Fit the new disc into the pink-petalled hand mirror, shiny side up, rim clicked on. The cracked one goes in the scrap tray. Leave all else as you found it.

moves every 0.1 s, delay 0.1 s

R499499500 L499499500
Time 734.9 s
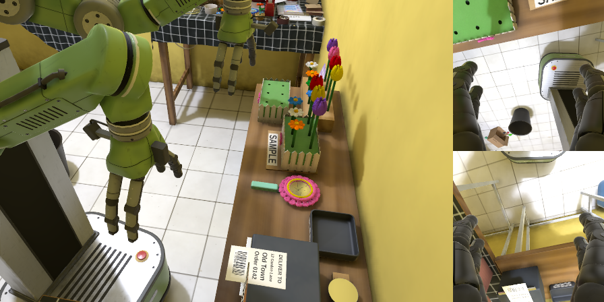C542 R468612347500600500539500592126t518426647i518574647m482574647r482426647e394572341 L508601436500600500461500408126t518574647i518426647m482426647r482574647e436567432

R499497500 L499497500
R499490500e500491500 L499490500e500491500
R499481500e500483500 L499481500e500482500
R499475500e500476500 L499474500e500477500
R499473500e500475500 L498473500e500477500
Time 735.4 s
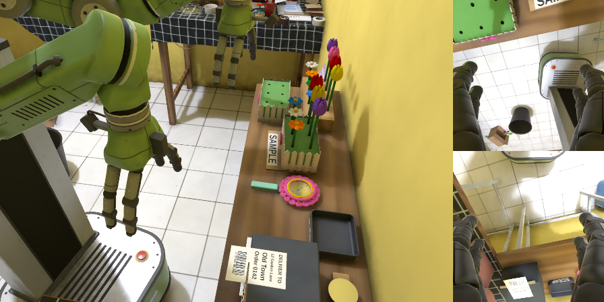C542 R468607347500600500539500592126t518426647i518574647m482574647r482426647e394568341 L508596436500600500461500408126t518574647i518426647m482426647r482574647e436563432

R499475500e500476500 L499474500e500478500
R499480499e500479500 L499479499e500478500
R499489499e499486500 L499488499e500486500
hold
L499499500
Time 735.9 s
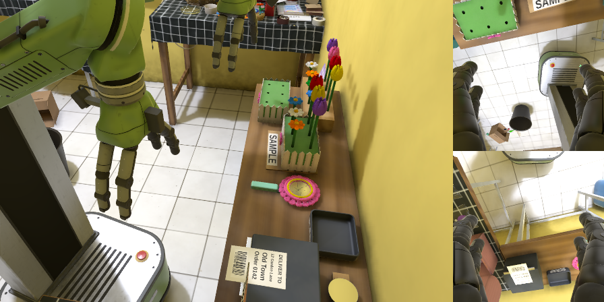C542 R468597347500600500538500592126t518426647i518574647m482574647r482426647e394557341 L507587436500600500461500408126t518574647i518426647m482426647r482574647e436552432

hold
hold
hold
B504503502
B513510507
B525520514
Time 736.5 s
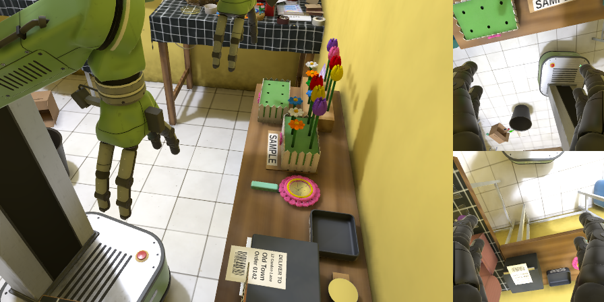C542 R468597347500600500538500592126t518426647i518574647m482574647r482426647e395557341 L508586437500600500462500408126t518574647i518426647m482426647r482574647e436552432

B536529520
B543536524
B546538525
B544536524
B538530521
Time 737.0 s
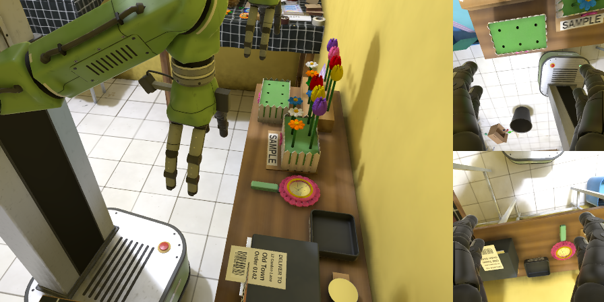C542 R494598360500600500532500595126t518426647i518574647m482574647r482426647e421557349 L527587452500600500468500405126t518574647i518426647m482426647r482574647e455552443

B527522515
B515512508
hold
R495498498
hold
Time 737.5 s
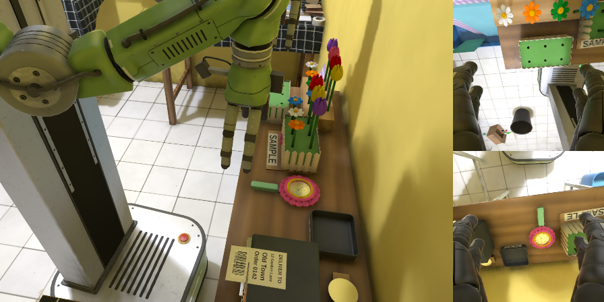C542 R510597371499600500527500596126t518426647i518574647m482574647r482426647e437557355 L539587464500600500473500404126t518574647i518426647m482426647r482574647e467552451

hold
hold
hold
hold
hold
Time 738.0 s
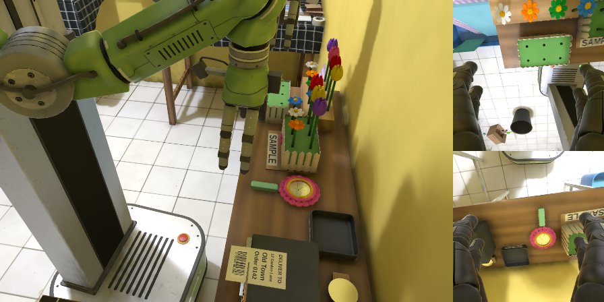C542 R510597370500600500527500596126t518426647i518574647m482574647r482426647e437557355 L539587463500600500472500404126t518574647i518426647m482426647r482574647e468552451

hold
hold
R499504501500499497500t500503500i500497500m500497500r500503500 L498503492t500497500i500504500m500504500r500497500
R498508503499498494500t500509500i500491500m500491500r500509500 L497508483500501499500t500491500i500509500m500509500r500491500
R497510504499497492500t500512500i500488500m500488500r500512500 L494513471500502498500t500488500i500512500m500512500r500488500
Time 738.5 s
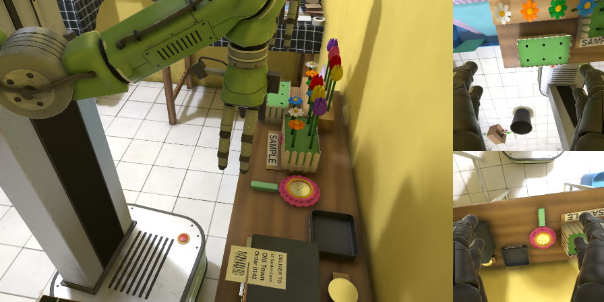C542 R509598370501600500527499596126t518427647i518573647m482573647r482427647e437558355 L539587462500600500473500404126t518573647i518427647m482427647r482573647e468552451

R496510504499497491500t500510500i500489500m500489500r500511500 L491516461499502497500t500490500i500511500m500511500r500489500
R496512504499497491500t500507500i500489500m500489500r500511500 L490517453499502496500t500493500i500511500m500511500r500489500
R499499499500500500500t500505500i500489500m500489500r500511500 L499499499500500500500t500494500i500511500m500511500r500489500
R500494498t500505500i500489500m500489500r500511500 Lt500495500i500504500m500504500r500496500
Rt500506500i500489500m500489500r500511500 L503494516t500494500i500504500m500504500r500496500
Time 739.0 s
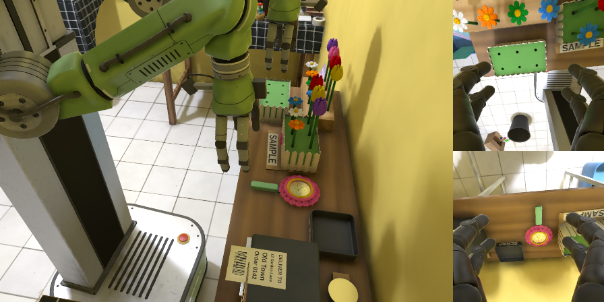C542 R509602372512599499523499597097t518442647i518555647m482555647r482445647e431564354 L536593448504600500470502405097t518558647i518445647m482445647r482555647e462557448

Rt500508500i500489500m500489500r500511500 Lt500503500r500497500
Rt500508500i500489500m500489500r500511500 Lt500501500i500507500m500507500r500493500
Rt500509500i500489500m500489500r500511500 Lt500499500i500509500m500509500r500491500
Rt500509500i500488500m500488500r500512500 Lt500486500i500521499m500521499r500479499
Rt500509500i500488500m500488500r500512500 Lt500496500i500497500m500497500r500503500
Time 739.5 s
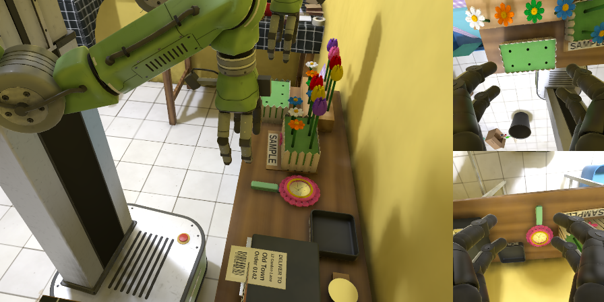C542 R509601372509600499524499597069t518453647i518538647m482538647r482462647e432563355 L537591452503600500471501404087t518556647i518453647m482453647r482547647e463556449

Rt500509500i500487500m500487500r500513500 Lt500499500
Rt500512499i500494499m500494499r500506499
Rt500512499i500494499m500494499r500506499
Rt500512500i500496500m500496500r500504500
Rt500502500i500493499m500493499r500507499
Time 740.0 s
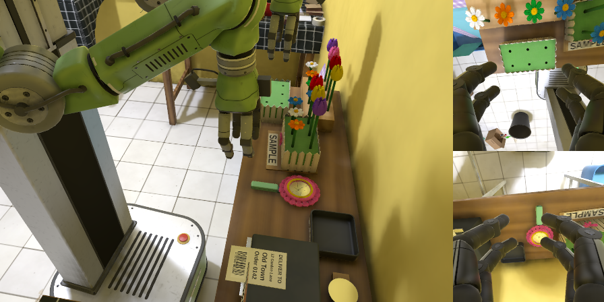C542 R509601372509600499524499597038t518470646i518524646m482524646r482476646e432563355 L537591452503600500471501404084t518550647i518451647m482451647r482549647e463556449

Rt500511496i500479493m500479493r500521493
Rt500504500i500500501m500500501r500500501
R499501500500500499500t500509498i500492497m500492497r500508497 L499502497500500501500
R498505502499499496500t500498502i500510503m500510503r500490503 L498508492501500504500
R497508503499497494500 L497514484501501507500
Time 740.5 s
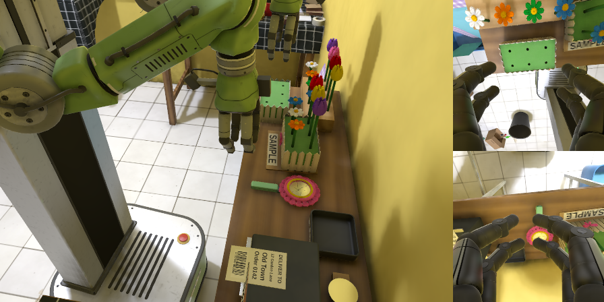C542 R509601372510600499524499597017t518481645i518514645m482514645r482486645e432563355 L537592452502600500471500404084t518550647i518450647m482450647r482550647e463556449

R497510503499497492500 L495519473502502511500
R497511503499497491500i500504501m500504501r500496501e490507497 L494519462502503510500e511497493
R497512504499497491500e490503497 L492514453500504504500e503504492
R496512504499496491500 L490508448499505499500
R495511504499497490500 L488502447498505496500
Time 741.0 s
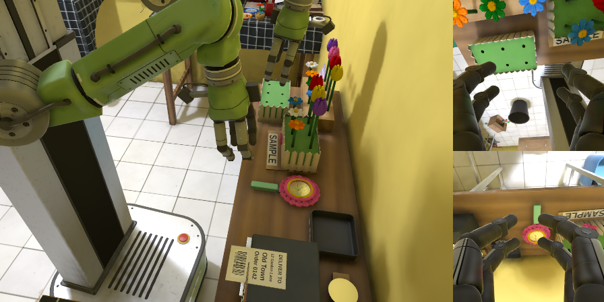C542 R509607373522597497519499598026t518479646i518521647m482521647r482479647e424568353 L535600437488599503467499406084t518550647i518450647m482450647r482550647e467555446

R495511504499497490500 L489499446498505496500
R497512504499497491500 L490498446498505496500
R497512504499496491500 L492499445498505497500
R497512504499496491500 L493499446498505497500
R497512504499497491500 L493499445498505497500
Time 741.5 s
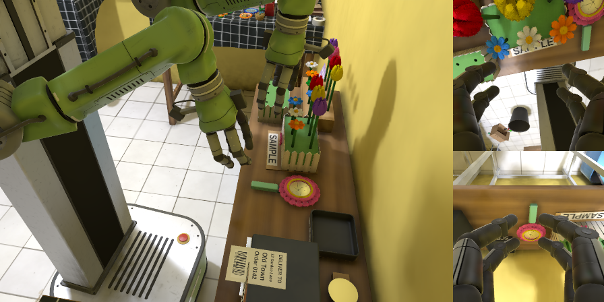C542 R508613375538592497513498599026t518479646i518521647m482521647r482479647e415572349 L530601409494600502458500409084t518550647i518450647m482450647r482550647e466555441

R498512504499497491500 L494499445498506497500
R499511503499497491500 L496501445498506498500
R501511503499496491500 L498505447498505498500
R505511503499497492500 L502514452498504498500
R511511502499498494500 L509528463499503498500
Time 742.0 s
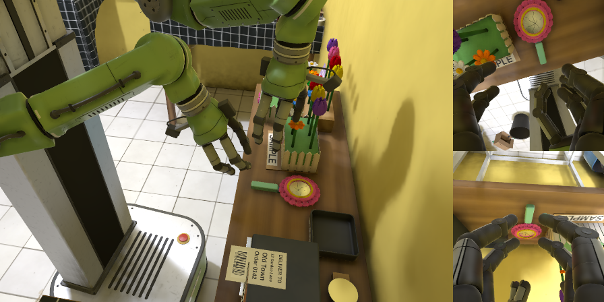C542 R508619377552585497507499600026t518479646i518521647m482521647r482479647e407574344 L527602380498600502450500414084t518550647i518450647m482450647r482550647e472554430

R517510501499498496500 L514539476
R522509500 L517544489498500499500
R523507500 L516540498
R520505499 L512529502
R513502500 L507517502
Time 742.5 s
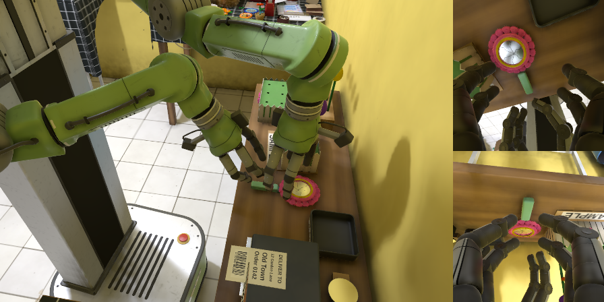C542 R517624377557582498504500600026t518479646i518521647m482521647r482479647e412577347 L534621369499600501448500415084t518550647i518450647m482450647r482550647e479560422

R506500500 L503507502
hold
hold
L500499501500499499500
hold
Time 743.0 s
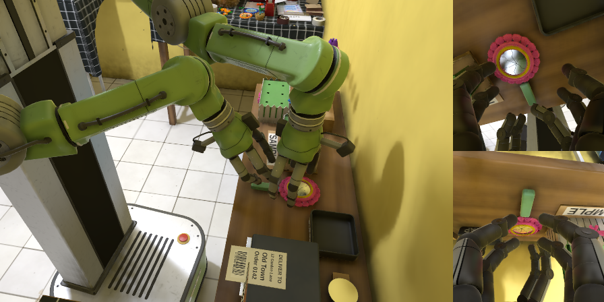C542 R521625377557582498504500600026t518479646i518521647m482521647r482479647e414578348 L536625369500600500448500415084t518550647i518450647m482450647r482550647e480562422

hold
hold
hold
R498499501 L498499501
hold
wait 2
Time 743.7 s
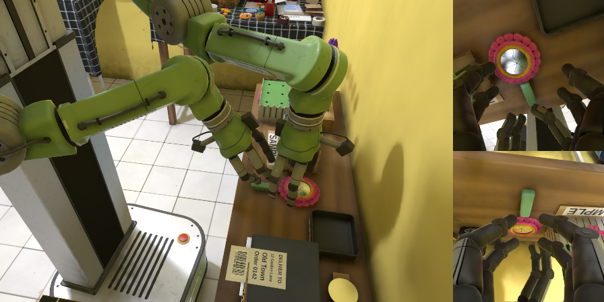C542 R521625377557582498504500600026t518479646i518521647m482521647r482479647e414578348 L535625369500600500448501414084t518550647i518450647m482450647r482550647e479562422

R500505500t500505500i500495500m500495500r500505500
R501509500
R501512500t500505500i500495500m500495500r500505500
R501512501500499499500t500505500i500495500m500495500r500505500
R500511501t500505500i500495500m500495500r500505500
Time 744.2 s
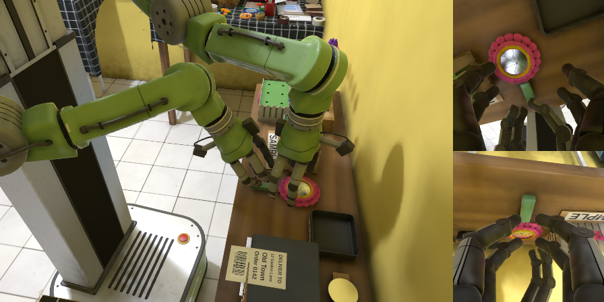C542 R522629377557582498504500600016t518484646i518516647m482516647r482484647e415579348 L536625369500600500448500414084t518550647i518450647m482450647r482550647e479562422

R499509500t500505500i500495500m500495500r500505500
R494505496t500503499i500495498m500495498r500505498
R489502492t500512495i500482492m500482492r500518492
R486501490t500519490i500471484m500473485r500527485
R487501491t500520490i500471484m500474485r500526485
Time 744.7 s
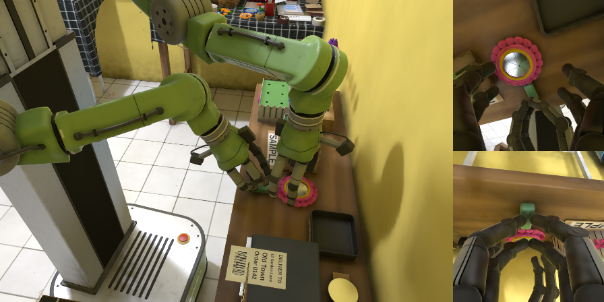C542 R519631375558581498503500600003t518491646i518510645m482506644r482494644e412579348 L536625369500600500448500414084t518550647i518450647m482450647r482550647e479562422

R491501494i500472484m500477486r500523486
Rt501518490i500474485m500478487r500522487
Rt501517491i500475486m500480489r500520489
Rt501516492i500477488m500482490r500518490
Rt501515492i500479489m500483491r500517491
Rt501514493i500480490m500484492r500516492 L500504502500498500500
Rm500485492r500515492 L502510504500496500500
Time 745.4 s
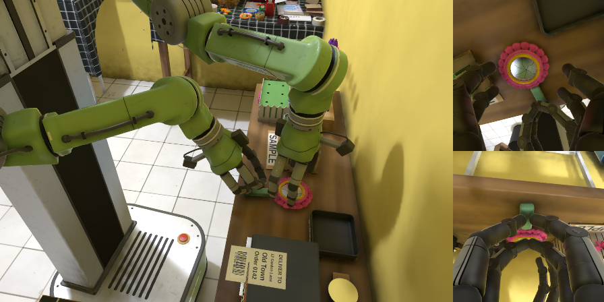C542 R517631373558581498503500600003t518491646i518509646m482505644r482495644e408578346 L536625369500600500448500414084t518550647i518450647m482450647r482550647e479562422

Rt501513493i500481490 L503516505500494500500
Rt501513494i500481491m500485493r500515493 L503519505499495500500
Rm500486493r500514493 L501518503499497500500
L500514501
Rt501512494i500482491 L499507500
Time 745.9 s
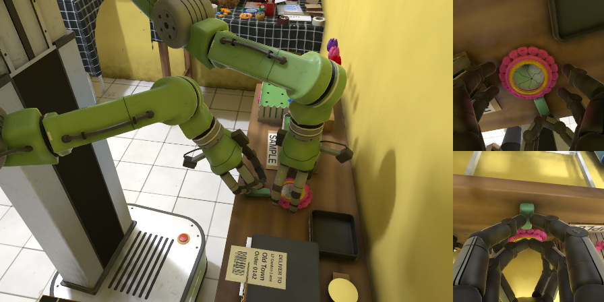C542 R517631373558581498503500600003t518491646i518509646m482505644r482495644e408578346 L537633371500600500455500411084t518550647i518450647m482450647r482550647e480564423

L499502500
Ri500483492m500487494r500513494
Rt500511495 Lt500496500i500502500m500502500r500498500
Lt500491500i500508500m500508500r500492500
Ri500484492m500488494r500512494 Lt500488500i500511500m500511500r500489500
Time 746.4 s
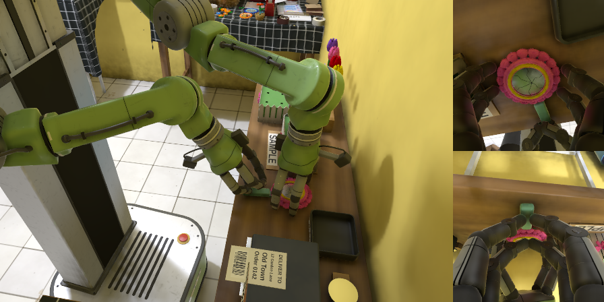C542 R517631373558581498503500600003t518490646i518509646m482506644r482495644e408578346 L537635371500600500455500411081t518548647i518451647m482451647r482549647e480565423

Lt500499500i500504500m500504500r500496500
Lt500487499i500522498m500523498r500479498
Lt500474495i500540491m500540491r500461491
Lt500467492i500547486m500548486r500452486
hold
Rt501510495i500485493m500489494r500511494
hold
Lm500548486
Rt501511495i500483492m500487494r500513494
Rt501512494i500482491m500486493r500514493 L499497501500500501500
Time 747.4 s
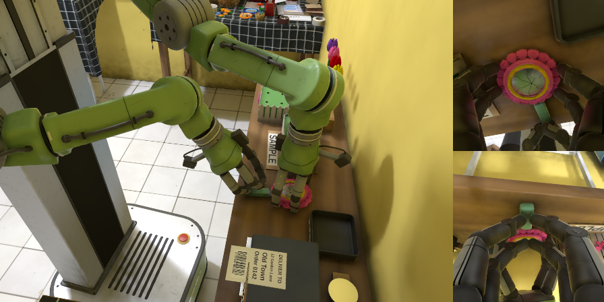C542 R517631373558582498503500600003t518490646i518509646m482506644r482494644e408578346 L537635371500600500455500411071t519543647i518456647m482455647r482545647e480565423

Rt501513494m500485493 L499495501500499502500
L499494500500499502500
L500492500500500502500
Rm500486493 L500486499
L499479499
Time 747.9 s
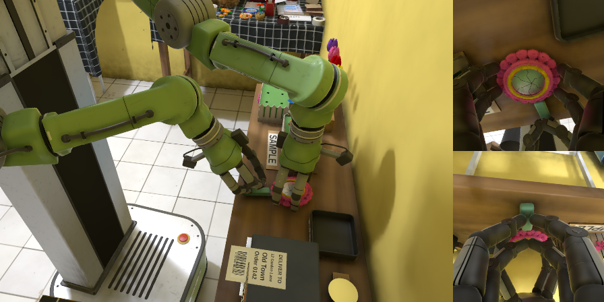C542 R516631373558582498503500600003t518491646i518509646m482505644r482494644e408578346 L537633371498600500455499411070t519543646i518456646m482455647r482545647e481564422

L498468500500500500500
L497458500500500499500
Rt500512495i500483492m500487494r500513494 L494450504500500499500
L489450511500501499500
L482454522501502500500e483488516
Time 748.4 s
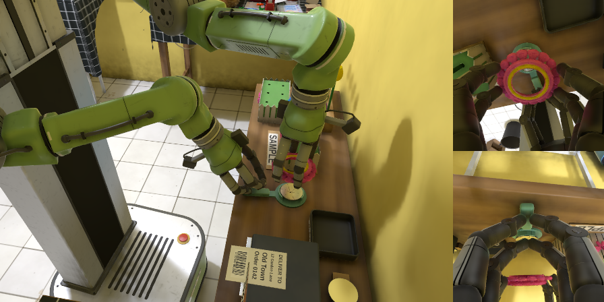C542 R516631373558582498503500600003t518491646i518509646m482505644r482494644e408578346 L535613371500600499455499411070t519543646i518456646m482455647r482545647e479558423

Rt500511495i500484492m500488494r500512494 L476462531501503500500
R500497501t500510495i500485493m500489495r500511495 L475475540501503501500e474497527
R499493500t500509495i500486493m500491495r500510495e500502500 L477489547e473503529
R500489500500500500500t500501498i500495497m500499498r500501498e499501500 L484507550501497502500e474511528
R501490500500500501500t500486501i500512501m500516502r500484502e503502502 L490522549501494501500e487507515
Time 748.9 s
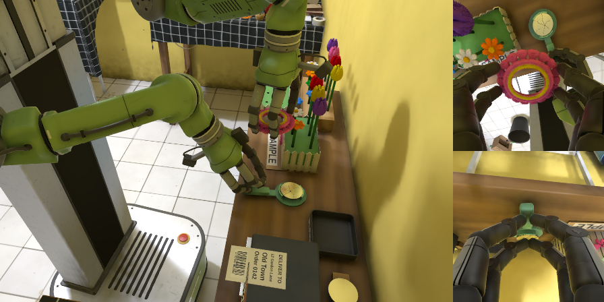C542 R516630373558582498503500600003t518491646i518509646m482506644r482494644e408578346 L524599390501600499452500413070t519543646i518456646m482455647r482545647e467555436

R506492500500501504500t500476501i500525501m500528502r500472502 L495531544501493501500
R511497499500501508500t500477501i500526502m500527502r500474502 L498533538501494500500
R517498498501501512500 L500528528501495500500
R520499498501501516500m500507500r500493500 L501519518501497500500
R520499498501501518500 L500509509
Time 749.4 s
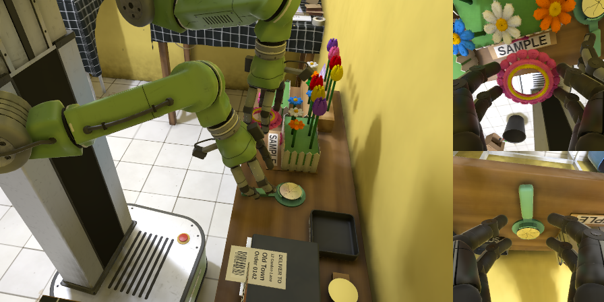C542 R521627372547588499504499600052t518465647i518534647m482534646r482467646e416579350 L523614409500600500461499408070t519543646i518456646m482455647r482545647e457562445

R518499499500501518500 Li501545487m501547486r501453486
R515500499500502518500
R514501499501502518500 Li501545487m501547486r501453486
R513502499501501517500 Li501545487m501547486r501453486
R511502500501501516500 Li501545487m501547486r501453486
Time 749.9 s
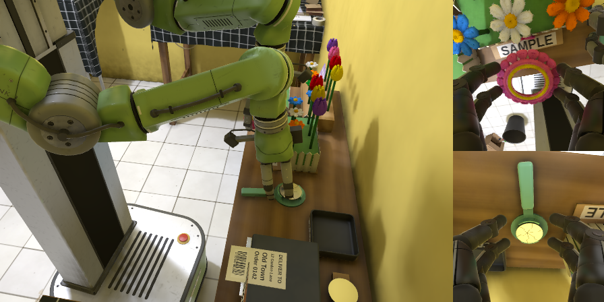C542 R529628372516599500507499600054t518465647i518535647m482535646r482465646e442575356 L523615410500600500461500408070t519543646i518456646m482455647r482545647e456563446

R507501500500501512500 Li501545487m501547486r501453486
R504500500500501508500 Li501545487m501547486r501453486
Li502545487m502547486r502453486
Li502545487m502547486r502453486
R499500500 Li502545487m502547486r502453486
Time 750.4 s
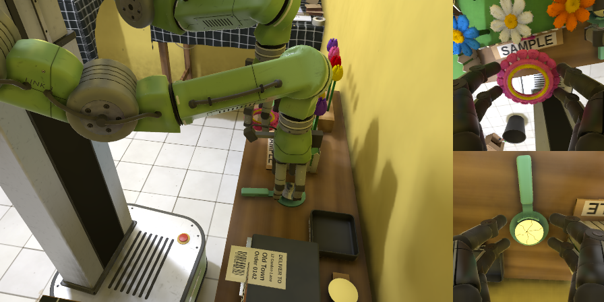C542 R532629372500600500508500600054t518465647i518535647m482535646r482465646e456570358 L523615410500600500461500408070t519543646i518456646m482455647r482545647e456563446

Li502545487m502547486r502453486
R499501500500499500500 Li502545487m502547486r502453486
R499505500500498500500 Li502545487m502547486r502453486
R498510500500496500500 Li502545487m502547486r502453486
R497513500 Li502545487m502547486r502453486
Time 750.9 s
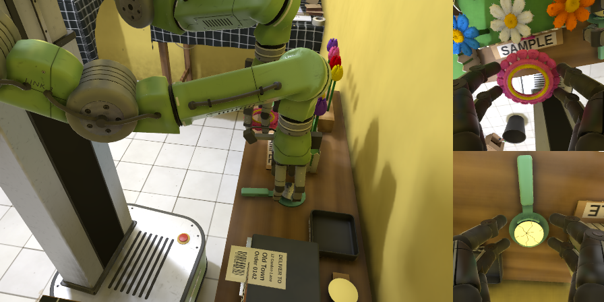C542 R532631372500600500506500600054t518465647i518535647m482535646r482465646e456570358 L523615410500600500462500408070t519543646i518456646m482455647r482545647e456563446

R498512500 Li502545487m502547486r502453486
R499507500 Li502545487m502547486r502453486
Li502545487m502547486r502453486
Li502545487m502547486r502453486
Rt500503500i500497500m500497500r500503500 Li502545487m502547486r502453486
Rt500505500i500495500m500495500r500505500 Li502545487m502547486r502453486
